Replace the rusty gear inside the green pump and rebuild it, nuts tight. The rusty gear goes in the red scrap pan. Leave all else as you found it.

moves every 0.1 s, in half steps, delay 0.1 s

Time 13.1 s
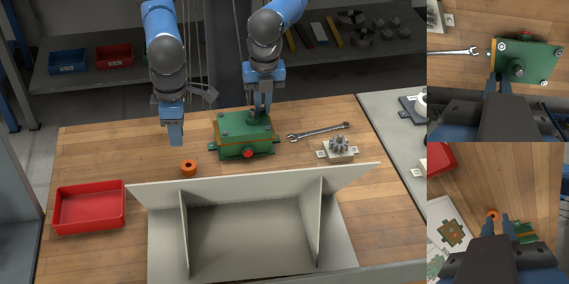C544 R471689445500600500511500599022e461640524 L523691470500600500401500488012e553648542

R495492505500538500500 L500500502500388502500
R498496502500518500500 L500500502500386500500
R500498502 L498500502500386500500
L498500502500388500500
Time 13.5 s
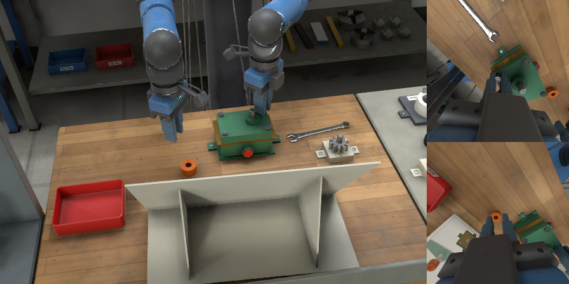C544 R470687446500600500542500591022e460641525 L523691470500600500454500411012e553648543

L498500502500388500500
L498500500500388502500
L500500500500388502500
L500500500500386500500
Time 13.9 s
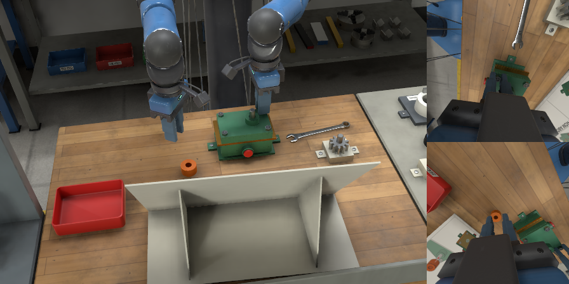C544 R470687446500600500542500591022e460641525 L523691470500600500537500407012e554648543

L500500500500394500510
L500500500500434500508
hold
hold
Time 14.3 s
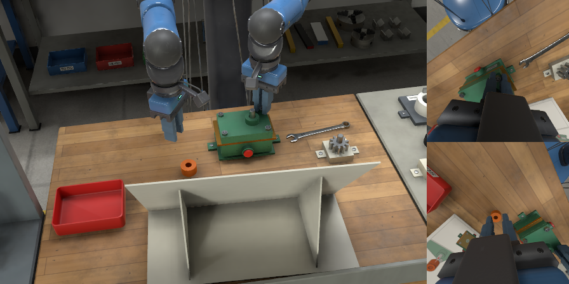C544 R470687446500600500542500591022e460641525 L523691470500600500584500446012e553648543

hold
hold
L500498500500508500500
L498498500500548500500
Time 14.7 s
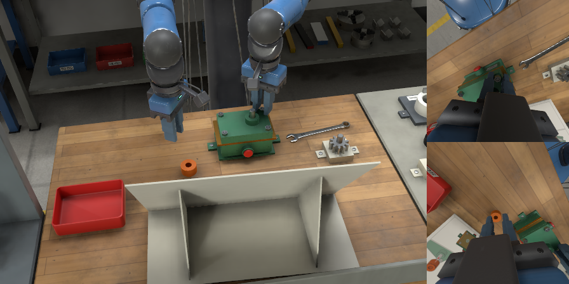C544 R470687446500600500542500591022e460641525 L523691470500600500584500446020e553648543

L498498500500592500500
L500500502500610500500
L500500502500612500500
L500500500500614500500
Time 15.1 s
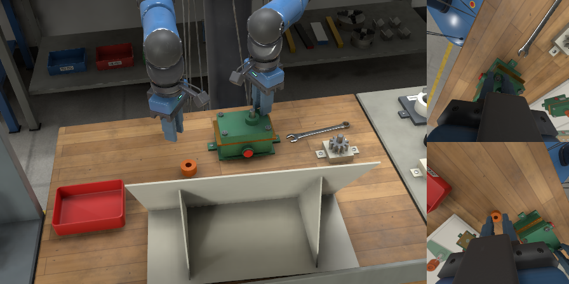C544 R470687446500600500542500591022e460641525 L523691470500600500541500409020e553648543

L500498500500614500500
L500500500500614500500
L500500500500614500500
L500500500500614500500
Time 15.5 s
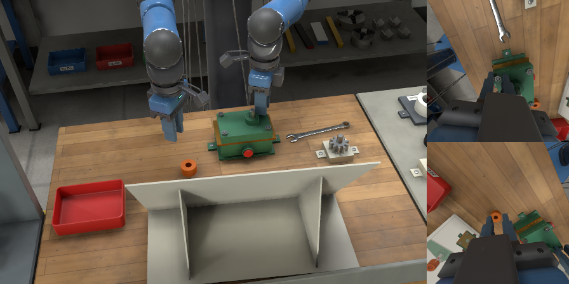C544 R470687446500600500542500591022e460641525 L523691470500600500447500415020e553648543

L500498500500614500500
L500498500500614500500
L500500500500614500500
L502500502500614500500
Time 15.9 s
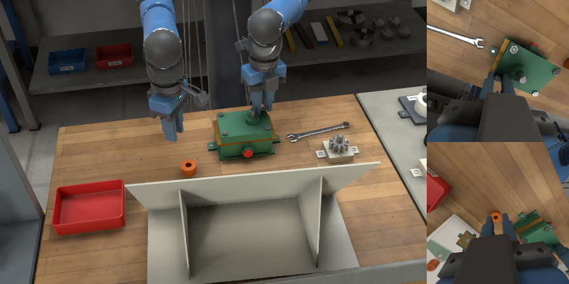C544 R470687446500600500542500591022e460641525 L523691470500600500401500486020e553648542

L500500502500614500500
L500500500500614500500
L500500500500614500500
L500498500500614500500
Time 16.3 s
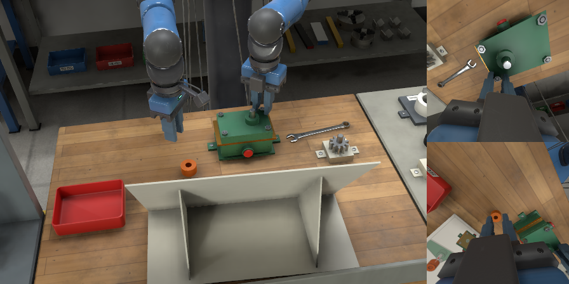C544 R470687446500600500542500591022e460641525 L523691470500600500426500567020e554648542

L500498500500614498500
L500500500500616500500
L500500500500614500500
L500500500498614500500
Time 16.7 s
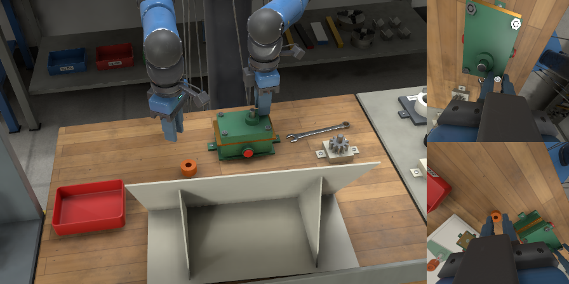C544 R470687446500600500542500591022e460641525 L523691470500600501504499600020e553648542

L500500500500614500500
L500498502500614500500
L500498500500606500480
L500500500500566500500
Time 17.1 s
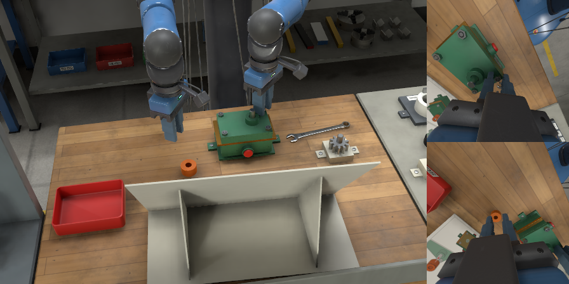C544 R470687446500600500542500591022e460641525 L523691470500600500578500562020e553648542

L500500500500522500500
hold
hold
hold
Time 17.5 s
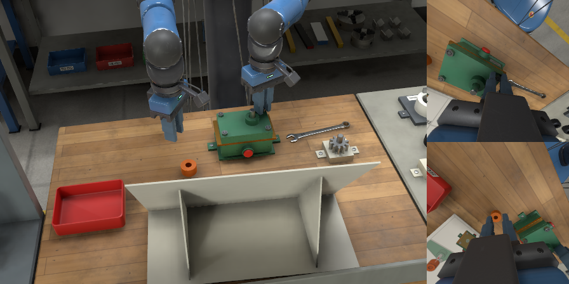C544 R470687446500600500542500591022e460641525 L523691470500600500589500546012e553648542

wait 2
L500500500500452500500
L500500500500404500500
L500500500500388500500
L500500500500386500500
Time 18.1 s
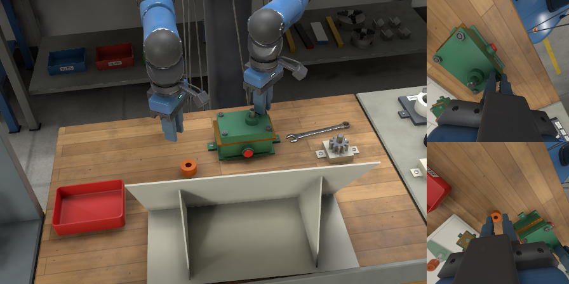C544 R470687446500600500542500591022e460641525 L523691470500600500549500587012e553648542

L500500500500386500500
L500500502500386500500
L500500502500386500500
L500500502500386500500
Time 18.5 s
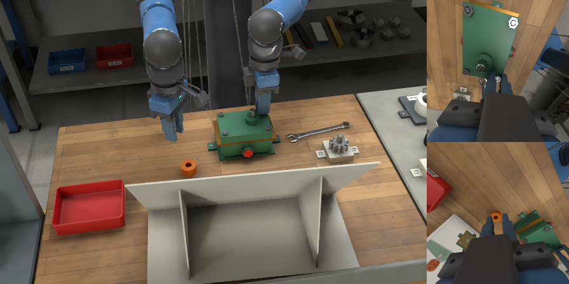C544 R470687446500600500542500591022e460641525 L523691470500600500465500594012e553648543

L500500502500386500500
L500498502500386500500
L500498502500386500500
L500498502502386500500
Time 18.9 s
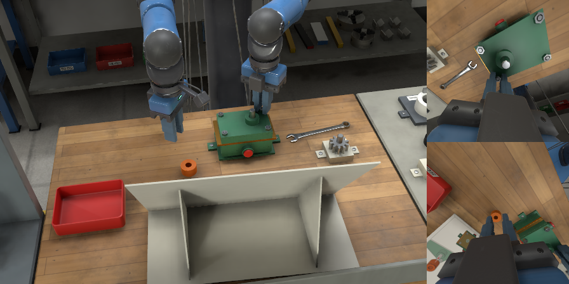C544 R470687446500600500542500591022e460641525 L523691470500600500406500533012e553648543

L500498502502386500500
L500498502500386500500
L500498500500386500500
L500498500500386500500
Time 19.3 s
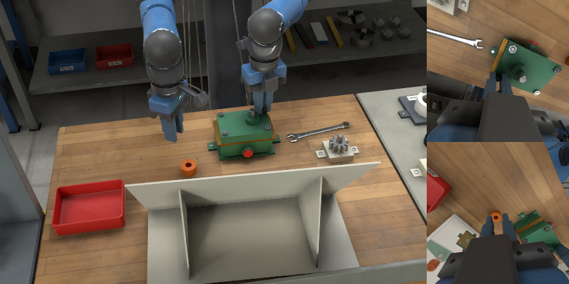C544 R470687446500600500542500591022e460641525 L523691470500600500414500449012e553648542

L500498500500386500500
L500498502498386500500
L500498502500386500500
L500498502500386500500
